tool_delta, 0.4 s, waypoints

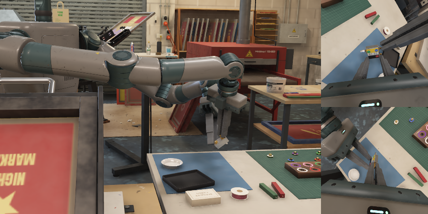R 225 359 1247, 1 94 35, 73 23 -65, 5. L 200 412 1281, 0 79 -62, -45 -55 -70, 40. Camera 502, 0 21 98, 100 -2 0

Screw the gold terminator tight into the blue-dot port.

R501500501499501500515 L500501500500500500460
